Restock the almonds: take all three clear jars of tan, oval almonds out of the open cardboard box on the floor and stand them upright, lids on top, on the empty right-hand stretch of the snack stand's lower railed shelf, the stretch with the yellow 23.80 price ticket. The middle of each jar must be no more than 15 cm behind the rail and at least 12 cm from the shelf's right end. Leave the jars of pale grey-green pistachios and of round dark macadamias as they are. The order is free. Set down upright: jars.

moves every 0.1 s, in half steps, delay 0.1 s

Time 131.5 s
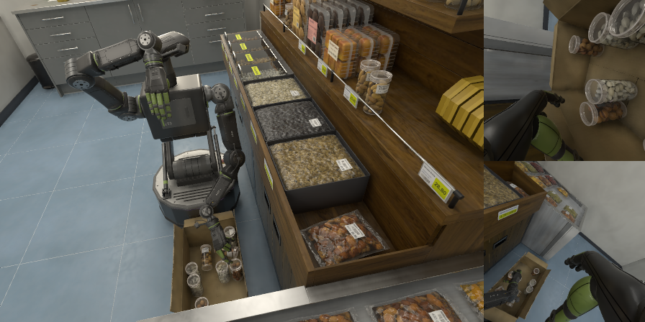C541 R426623469500600500518500402096t515488623i521606624m504606625r487607622l472604602e347595491 L462801431564577495506502600096t515512623i524394624m507394626r490460566l478461560e471726513

L508510518503472499500
L510514519503482499500
L508516516500490500500
L505518513
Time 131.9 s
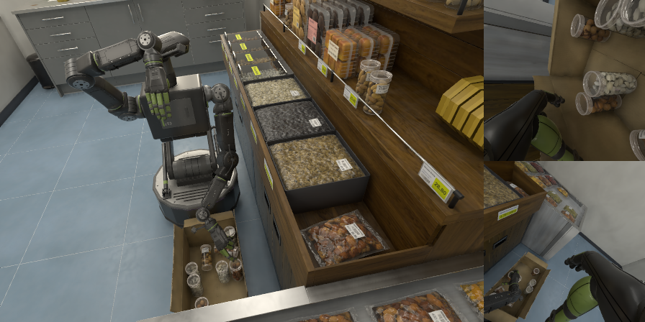C541 R426623469500600500518500402096t515488623i521606624m504606625r487607622l472604602e347595491 L464803435564577507489500599096t515512623i524394624m507394626r490460566l478461560e466725512

L505516509
L504514506
L504512506
L503510503
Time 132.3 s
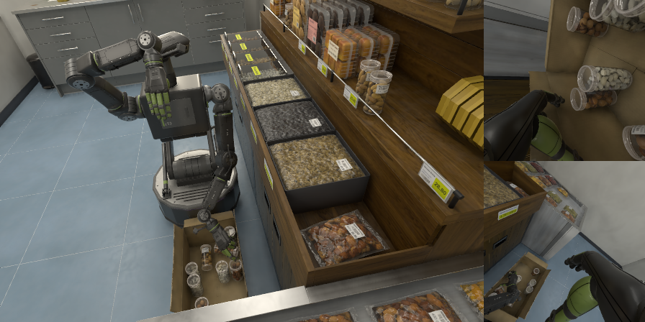C541 R426623469500600500518500402096t515488623i521606624m504606625r487607622l472604602e347595491 L465807437564577508487500599096t515512623i524394624m507394626r490460566l478461560e464726512

L501508503
L504504502e503494493
L506500500e510494491
L509498499
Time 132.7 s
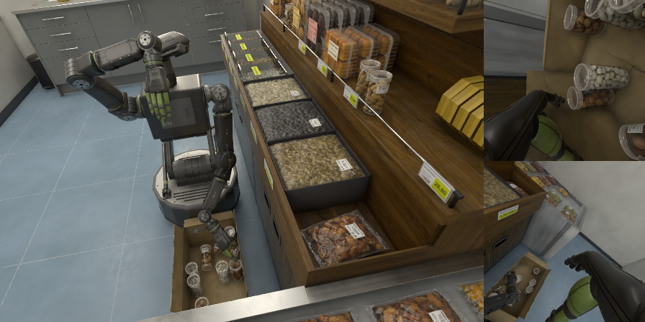C541 R426623469500600500518500402096t515488623i521606624m504606625r487607622l472604602e347595491 L465809438564577508487500599096t515512623i524394624m507394626r490460566l478461560e463725512

L507498503
L507498503
L509498504
L512500503
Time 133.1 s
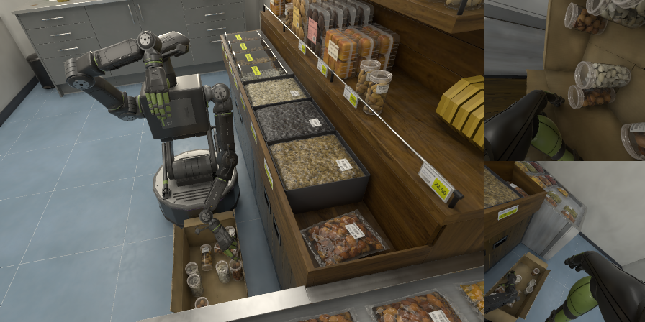C541 R426623469500600500518500402096t515488623i521606624m504606625r487607622l472604602e347595491 L467809438563577508488500599096t515512623i524394624m508394625r490460566l478461560e466725512

L516500504m498500500
L520500504
L524500505m496500500
L528500505
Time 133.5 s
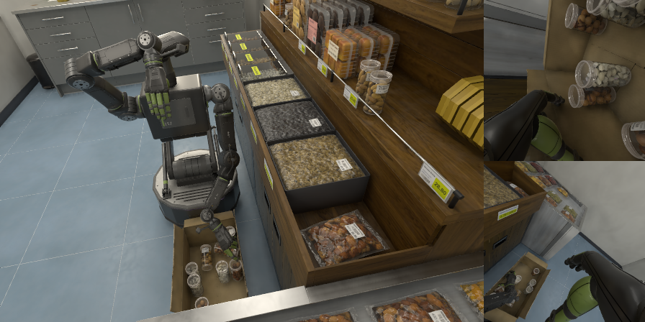C541 R426623469500600500518500402096t515488623i521606624m504606625r487607622l472604602e347595491 L468809439563577506489501599096t515512623i524394624m509393625r490460566l478461560e468726513

L530500506
L532500507m494501501
L534500507
L536500506m494502501
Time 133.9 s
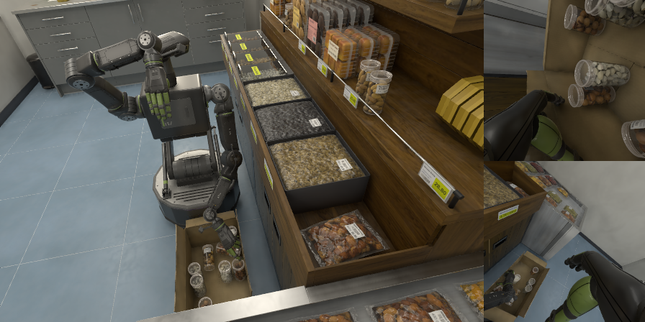C541 R426623469500600500518500402096t515488623i521606624m504606625r487607622l472604602e347595491 L471809439563577506489500599096t515512623i524394624m509392624r490460566l478461560e471726514

L536498506m494503501
L537498509
L540498508m495503501
L542498508
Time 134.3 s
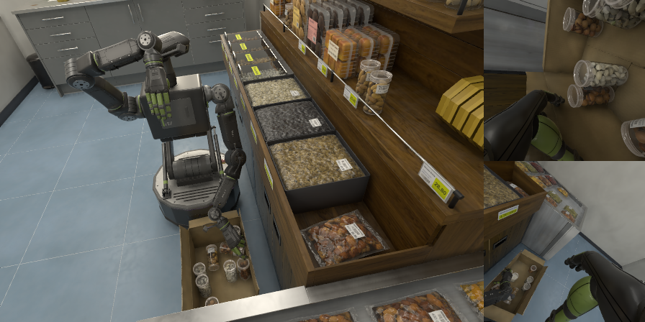C541 R426623469500600500518500402096t515488623i521606624m504606625r487607622l472604602e347595491 L477809441563577507489500599096t515512623i524394624m506393625r490460566l478461560e476727516

L542498508m496503501
L542498508t499500500
L542498508
L544498509
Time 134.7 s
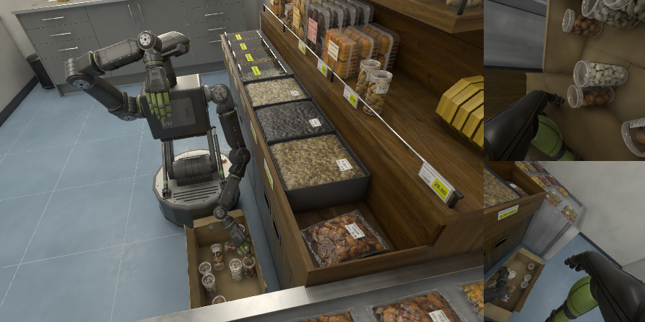C541 R426623469500600500518500402096t515488623i521606624m504606625r487607622l472604602e347595491 L484809442563577507489500599096t516513623i524394624m506394626r490460566l478461560e482726518

L544498509
L542498508
L542498508m497502500
L541498510t498499500
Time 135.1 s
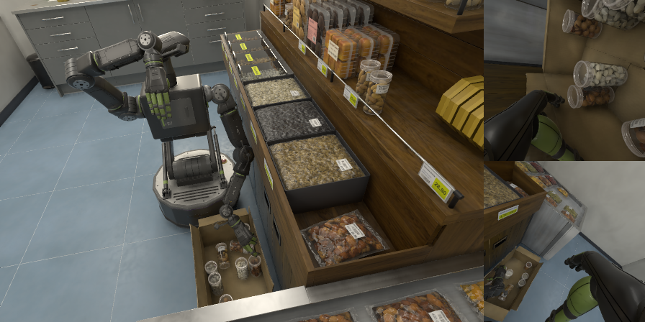C541 R426623469500600500518500402096t515488623i521606624m504606625r487607622l472604602e347595491 L491809443563577507489500599096t516513623i524394624m506394626r490460566l478461560e486726520

L500498500500500500500t499499500
Lm498502500
Lm500501500
Lm501499500
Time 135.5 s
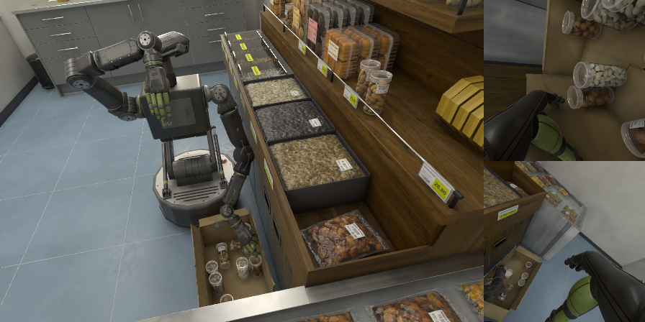C541 R426623469500600500518500402096t515488623i521606624m504606625r487607622l472604602e347595491 L490809443563577507489500599096t515512623i524394624m503395625r490460566l478461560e486726520

Lt501500500m502499500
Lm502498500
Lm502499500
hold
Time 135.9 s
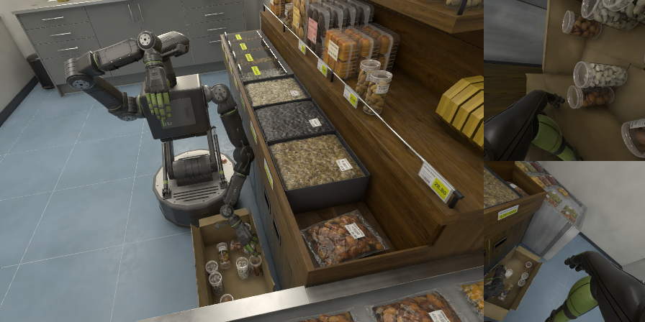C541 R426623469500600500518500402096t515488623i521606624m504606625r487607622l472604602e347595491 L491809443563577507489500599096t515512623i524394624m505394626r490460566l478461560e486726520

hold
hold
hold
hold
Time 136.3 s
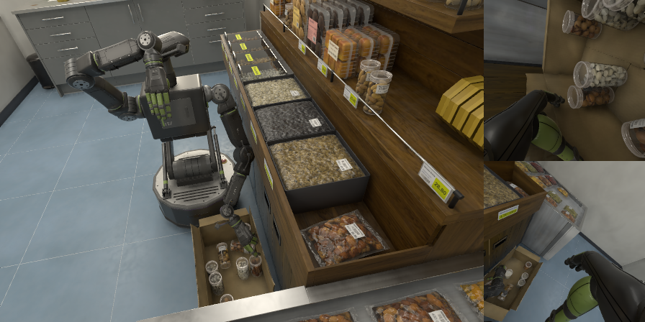C541 R426623469500600500518500402096t515488623i521606624m504606625r487607622l472604602e347595491 L491809443563577507489500599096t516512623i524394624m506394626r490460566l478461560e486726520

hold
hold
hold
hold
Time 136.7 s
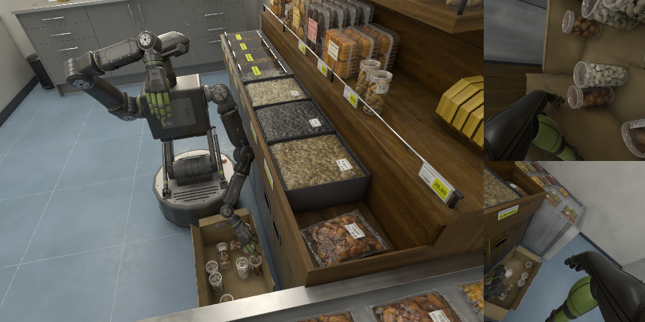C541 R426623469500600500518500402096t515488623i521606624m504606625r487607622l472604602e347595491 L491809443563577507489500599096t516512623i524394624m506394626r490460566l478461560e486726520

hold
hold
hold
hold
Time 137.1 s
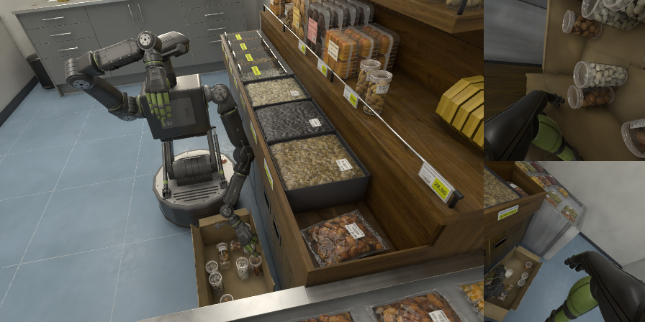C541 R426623469500600500518500402096t515488623i521606624m504606625r487607622l472604602e347595491 L491809443563577507489500599096t516512623i524394624m506394626r490460566l478461560e486726520

hold
hold
hold
hold
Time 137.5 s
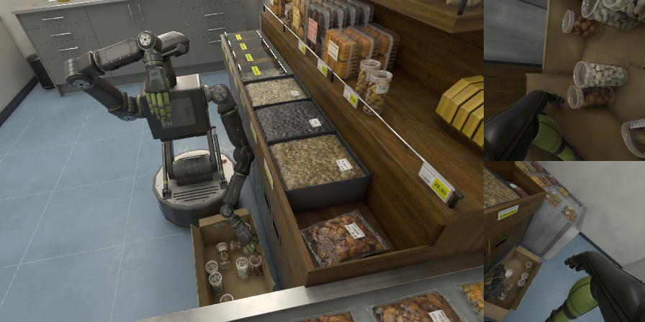C541 R426623469500600500518500402096t515488623i521606624m504606625r487607622l472604602e347595491 L491809443563577507489500599096t516512623i524394624m506394626r490460566l478461560e486726520

hold
hold
hold
hold
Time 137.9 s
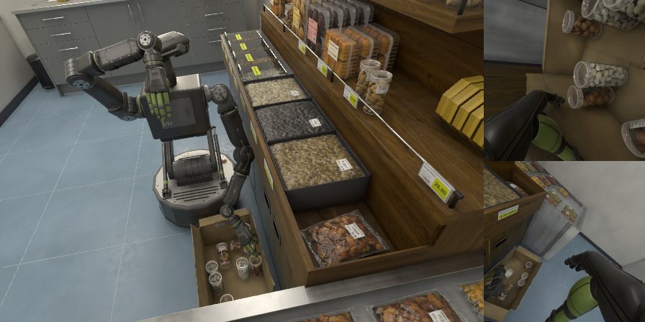C541 R426623469500600500518500402096t515488623i521606624m504606625r487607622l472604602e347595491 L491809443563577507489500599096t516512623i524394624m506394626r490460566l478461560e486726520

hold
hold
hold
hold
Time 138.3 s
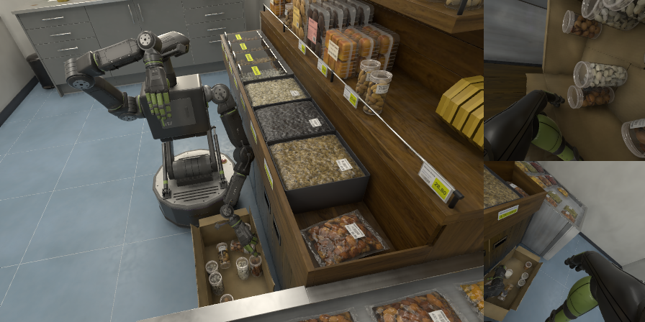C541 R426623469500600500518500402096t515488623i521606624m504606625r487607622l472604602e347595491 L491809443563577507489500599096t516512623i524394624m506394626r490460566l478461560e486726520

hold
hold
hold
hold
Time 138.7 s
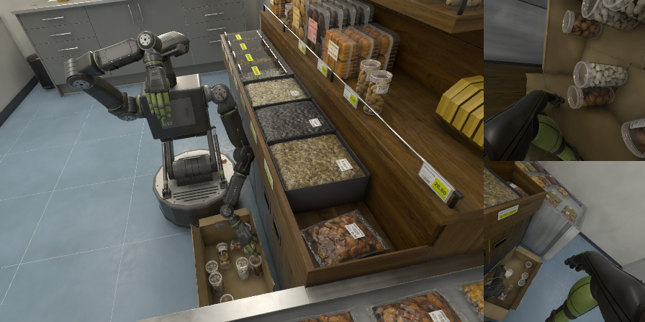C541 R426623469500600500518500402096t515488623i521606624m504606625r487607622l472604602e347595491 L491809443563577507489500599096t516512623i524394624m506394626r490460566l478461560e486726520

hold
hold
hold
hold
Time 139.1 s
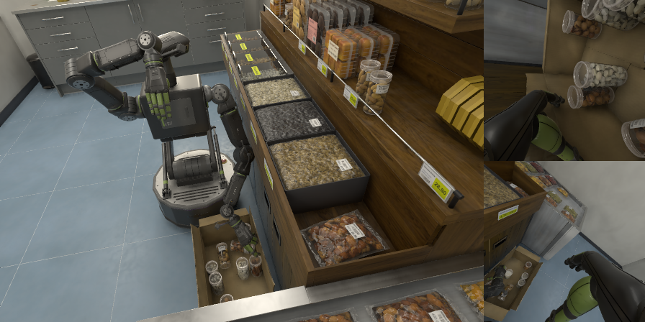C541 R426623469500600500518500402096t515488623i521606624m504606625r487607622l472604602e347595491 L491809443563577507489500599096t516512623i524394624m506394626r490460566l478461560e486726520

hold
hold
hold
hold
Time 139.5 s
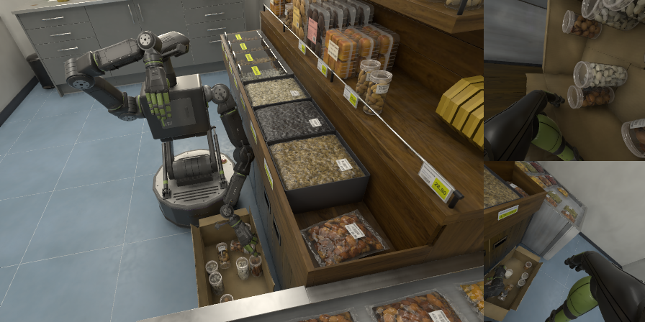C541 R426623469500600500518500402096t515488623i521606624m504606625r487607622l472604602e347595491 L491809443563577507489500599096t516512623i524394624m506394626r490460566l478461560e486726520

hold
hold
hold
hold
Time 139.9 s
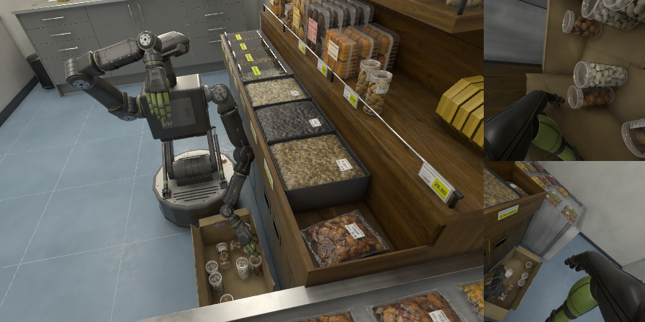C541 R426623469500600500518500402096t515488623i521606624m504606625r487607622l472604602e347595491 L491809443563577507489500599096t516512623i524394624m506394626r490460566l478461560e486726520

hold
hold
hold
hold
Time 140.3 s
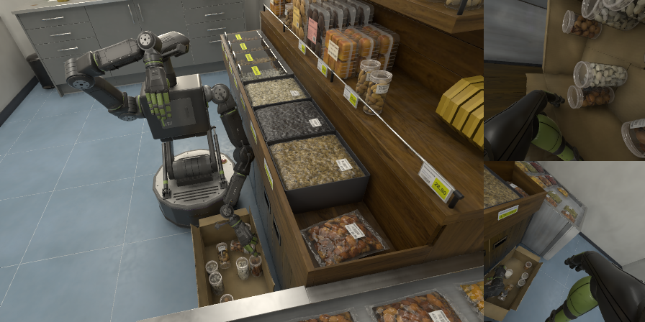C541 R426623469500600500518500402096t515488623i521606624m504606625r487607622l472604602e347595491 L491809443563577507489500599096t516512623i524394624m506394626r490460566l478461560e486726520

hold
hold
hold
hold
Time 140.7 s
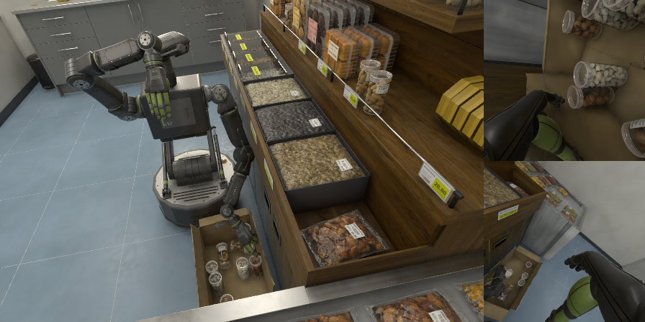C541 R426623469500600500518500402096t515488623i521606624m504606625r487607622l472604602e347595491 L491809443563577507489500599096t516512623i524394624m506394626r490460566l478461560e486726520

hold
hold
hold
hold
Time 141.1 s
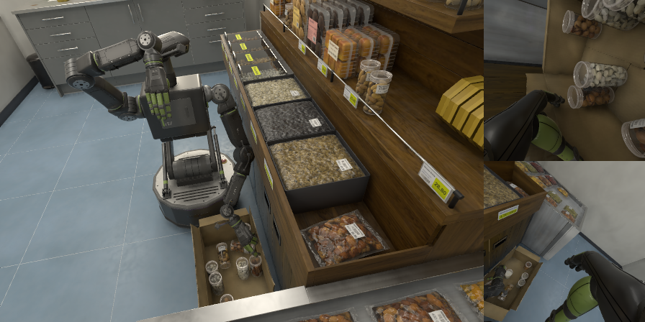C541 R426623469500600500518500402096t515488623i521606624m504606625r487607622l472604602e347595491 L491809443563577507489500599096t516512623i524394624m506394626r490460566l478461560e486726520

hold
hold
hold
hold
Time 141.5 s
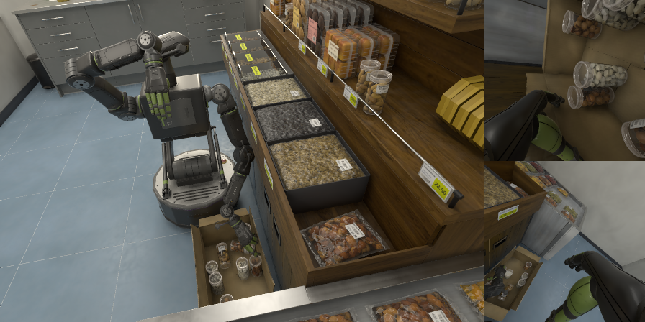C541 R426623469500600500518500402096t515488623i521606624m504606625r487607622l472604602e347595491 L491809443563577507489500599096t516512623i524394624m506394626r490460566l478461560e486726520

hold
hold
hold
hold
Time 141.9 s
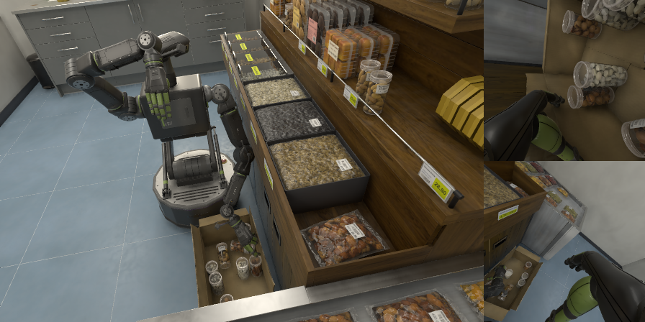C541 R426623469500600500518500402096t515488623i521606624m504606625r487607622l472604602e347595491 L491809443563577507489500599096t516512623i524394624m506394626r490460566l478461560e486726520

hold
hold
Le493506508
L499500502e484514517
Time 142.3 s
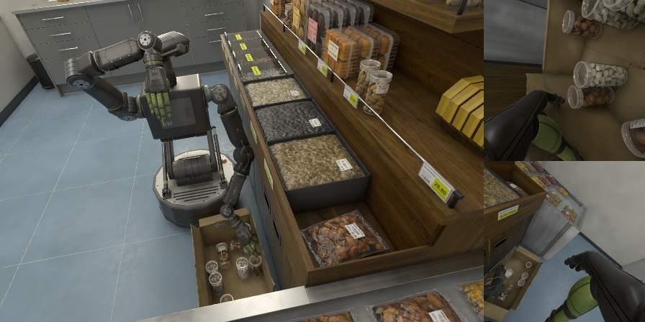C541 R426623469500600500518500402096t515488623i521606624m504606625r487607622l472604602e347595491 L491809443563577507489500599096t516512623i524394624m506394626r490460566l478461560e486726520

Le478518523
Le476520523
L497500501e474518522
Le472516521
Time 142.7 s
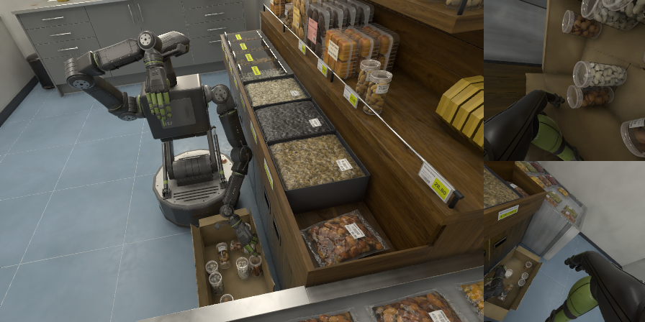C541 R426623469500600500518500402096t515488623i521606624m504606625r487607622l472604602e347595491 L491809443563577507488500599096t516512623i524394624m506394626r490460566l478461560e482730524

L499498502500500500500e469514518
L497500501e467512517
Le466510514
Le467510512
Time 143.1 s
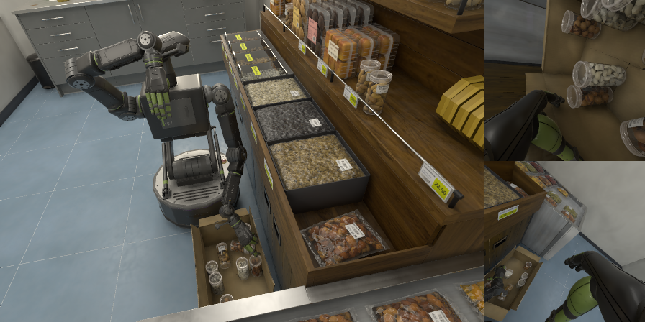C541 R426623469500600500518500402096t515488623i521606624m504606625r487607622l472604602e347595491 L491810443563577507488500599096t516512623i524394624m506394626r490460566l478461560e473733529

L497498501500502500500e465508512
Le475504507
L500500500500500500500
hold
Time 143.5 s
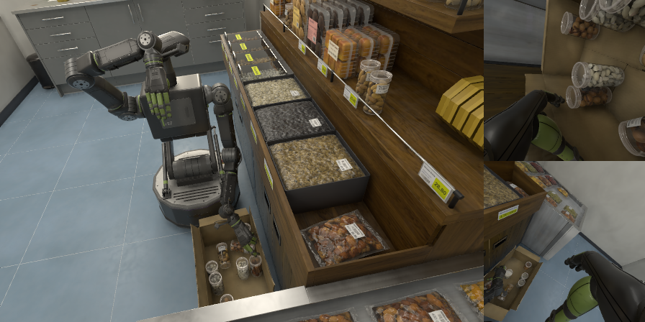C541 R426623469500600500518500402096t515488623i521606624m504606625r487607622l472604602e347595491 L491809443563577507489500599096t516512623i524394624m506394626r490460566l478461560e468734531

L500498500
hold
hold
hold
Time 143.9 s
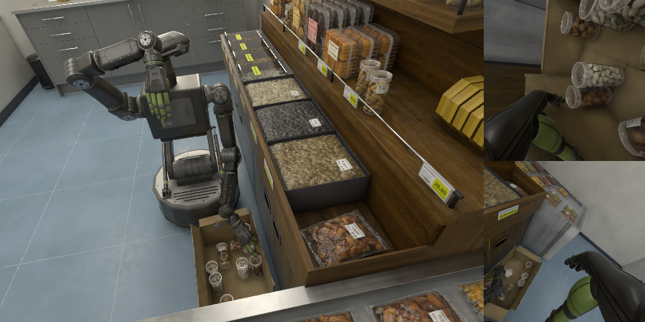C541 R426623469500600500518500402096t515488623i521606624m504606625r487607622l472604602e347595491 L491809443563577507489500599096t516512623i524394624m506394626r490460566l478461560e468734531

hold
hold
L504498500
L508498501
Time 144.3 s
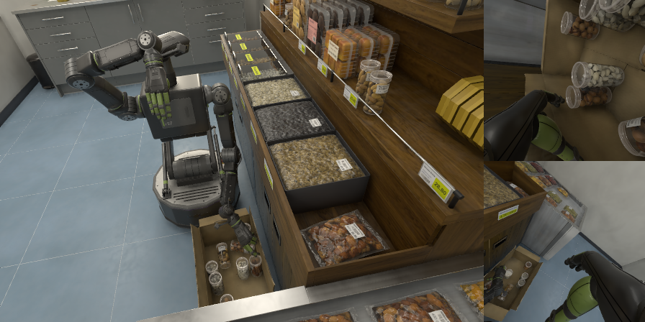C541 R426623469500600500518500402096t515488623i521606624m504606625r487607622l472604602e347595491 L491809443563577507489500599096t516512623i524394624m506394626r490460566l478461560e468734531

L508498501
L508498501t499500500
L509500504
L510500506
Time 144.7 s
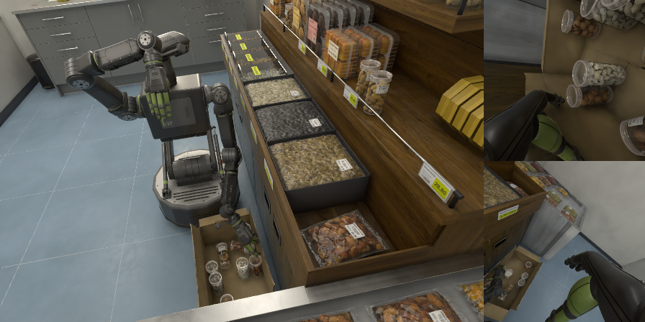C541 R426623469500600500518500402096t515488623i521606624m504606625r487607622l472604602e347595491 L492809443563578507489500599096t517513623i524394624m507394626r490460566l478461560e469734531

L514500508t497499500
L516500509t496500500
L519502512t494500500
L519502512m498501500
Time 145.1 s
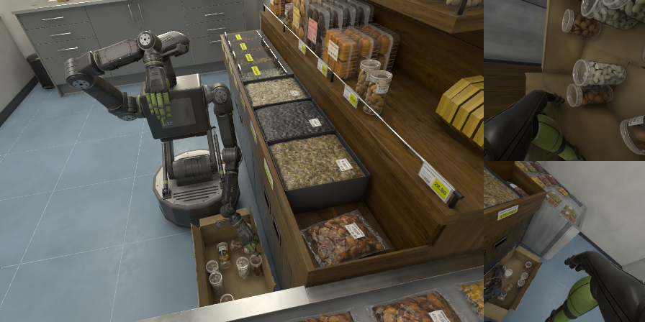C541 R426623469500600500518500402096t515488623i521606624m504606625r487607622l472604602e347595491 L493809444563578507489500599096t518512623i524394624m508393625r490460566l478461560e470735532

L520502515t493500499
L520500515m497502500
L522500515m497503500
L523500514t492501498
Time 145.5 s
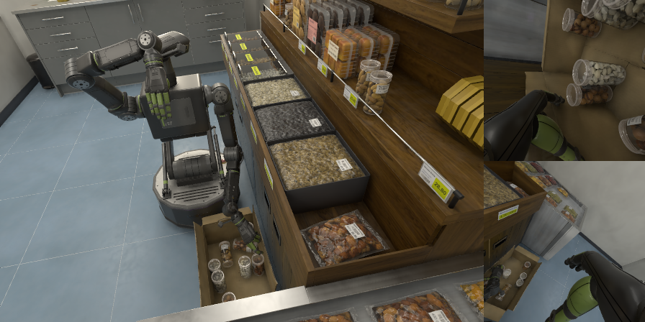C541 R426623469500600500518500402096t515488623i521606624m504606625r487607622l472604602e347595491 L496809446563578507488501599096t516511623i524394624m507391625r490460566l478461560e472735535

L523500514t494501499m498504501
L521500513t494501499m498504501
L519500512t495501499m498505501
L515500510t495501498
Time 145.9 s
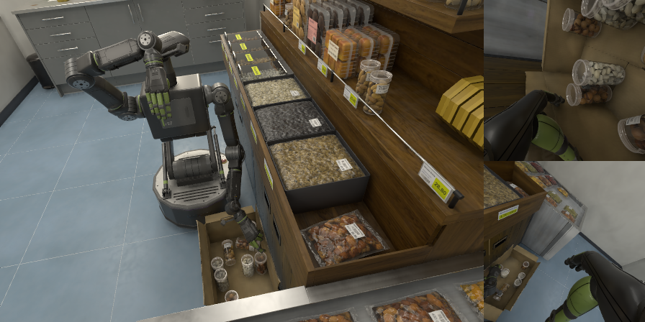C541 R426623469500600500518500402096t515488623i521606624m504606625r487607622l472604602e347595491 L499809448563578507489501599096t514511623i524394624m506392625r490460566l478461560e474736537

L504500506t495502498m498505501
L495500502t496502498
L487500501t496502498
L481500499t499501500
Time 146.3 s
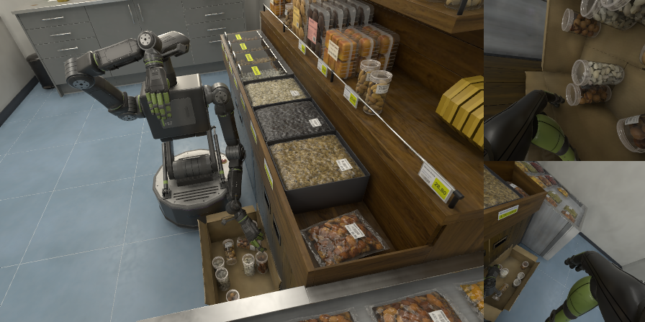C541 R426623469500600500518500402096t515488623i521606624m504606625r487607622l472604602e347595491 L499809449563577507489500599096t511513621i524394624m505395625r490460566l478461560e474736537

L486500498t503499502m501498500
L494498498t504498503m502497500
hold
Lt503500501
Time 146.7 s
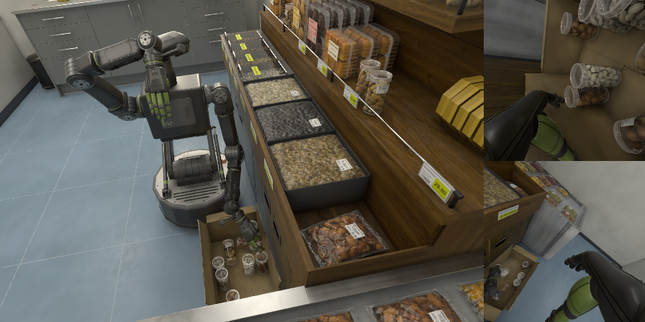C541 R426623469500600500518500402096t515488623i521606624m504606625r487607622l472604602e347595491 L497809449563577507489500599096t512513622i524394624m505395626r490460566l478461560e472736537

hold
hold
hold
hold
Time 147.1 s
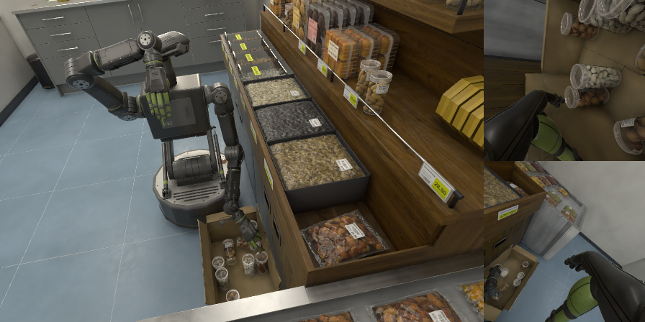C541 R426623469500600500518500402096t515488623i521606624m504606625r487607622l472604602e347595491 L497809449563577507489500599096t515513623i524394624m506394626r490460566l478461560e472736537

hold
hold
hold
hold
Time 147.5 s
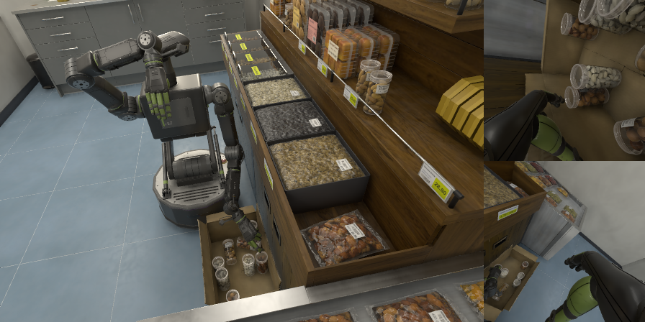C541 R426623469500600500518500402096t515488623i521606624m504606625r487607622l472604602e347595491 L496809449563577507489500599096t515513623i524394624m506394626r490460566l478461560e472736537

hold
hold
hold
hold
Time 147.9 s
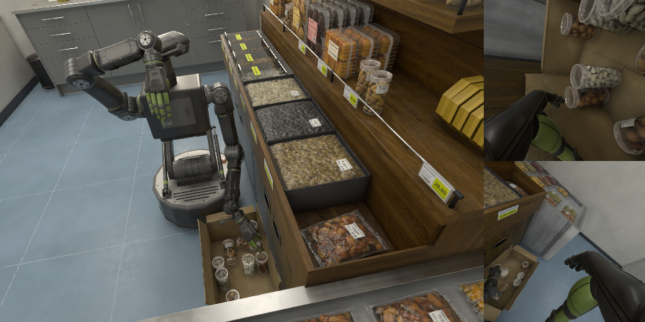C541 R426623469500600500518500402096t515488623i521606624m504606625r487607622l472604602e347595491 L496809449563577507489500599096t515513623i524394624m506394626r490460566l478461560e472736537

hold
hold
hold
hold
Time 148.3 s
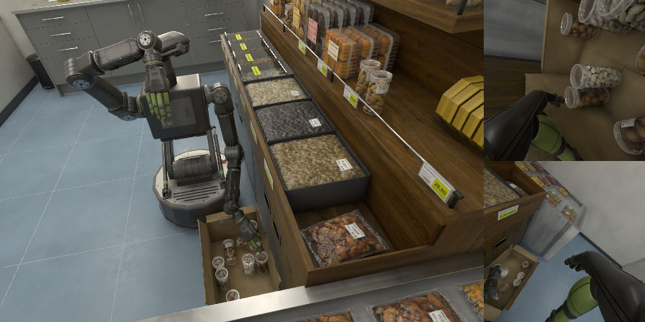C541 R426623469500600500518500402096t515488623i521606624m504606625r487607622l472604602e347595491 L496809449563577507489500599096t515513623i524394624m506394626r490460566l478461560e472736537

hold
hold
hold
hold
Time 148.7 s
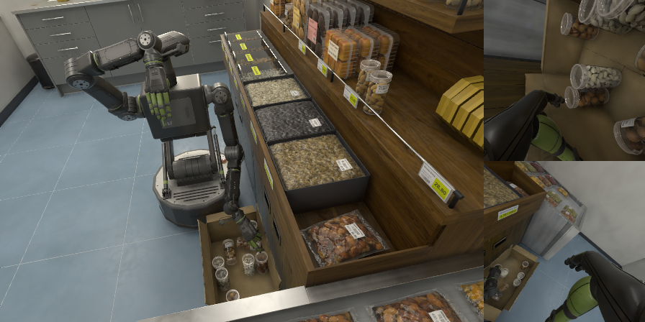C541 R426623469500600500518500402096t515488623i521606624m504606625r487607622l472604602e347595491 L496809449563577507489500599096t515513623i524394624m506394626r490460566l478461560e472736537

hold
hold
hold
hold
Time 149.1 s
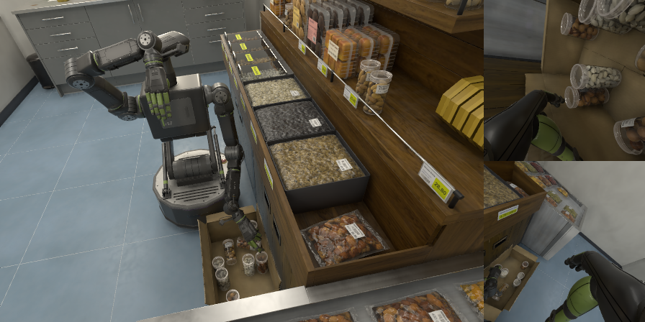C541 R426623469500600500518500402096t515488623i521606624m504606625r487607622l472604602e347595491 L497809449563577507489500599096t515513623i524394624m506394626r490460566l478461560e472736537

hold
hold
hold
hold
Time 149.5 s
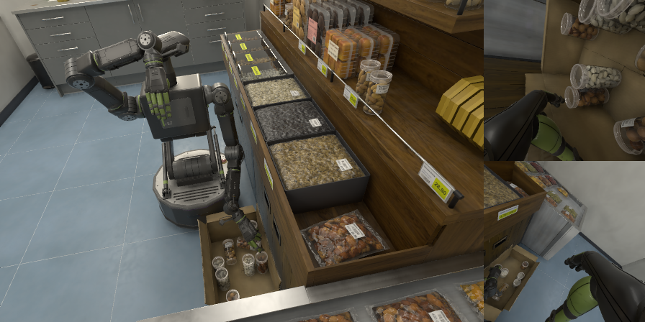C541 R426623469500600500518500402096t515488623i521606624m504606625r487607622l472604602e347595491 L497809449563577507489500599096t515513623i524394624m506394626r490460566l478461560e472736537

hold
hold
hold
hold
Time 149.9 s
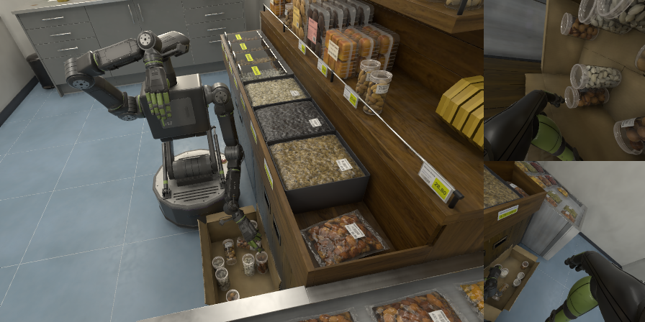C541 R426623469500600500518500402096t515488623i521606624m504606625r487607622l472604602e347595491 L497809449563577507489500599096t515513623i524394624m506394626r490460566l478461560e472736537

hold
hold
hold
hold
